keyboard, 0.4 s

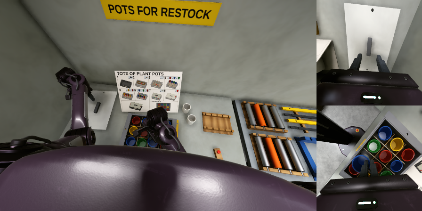R -41 602 154, -18 98 -13, -61 0 80, 5. L -457 616 408, 0 100 0, -100 0 6, 45. Base. Camera 753, 0 86 50, 100 0 0

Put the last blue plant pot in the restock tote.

R> f29 s1 k1 l1 x5 L> f27
